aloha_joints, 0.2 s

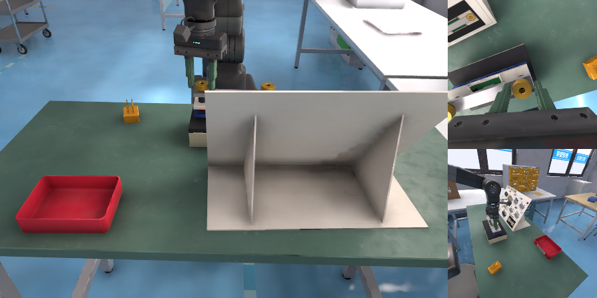R joints 5 16 93 0 71 -164, 448 -100 146, 0 0 -100, -36 -93 0, 41. Torso joints 328. Base. Camera 1194 -120 485, -81 8 -58, 9 100 1
[0.090, 0.282, 1.623, 0.000, 1.240, -2.860, 0.37, 0.328, 0.000, 0.000, 0.000]

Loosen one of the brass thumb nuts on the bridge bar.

[0.091, 0.284, 1.622, 0.002, 1.240, -2.544, 0.37, 0.328, 0.000, 0.000, 0.000]
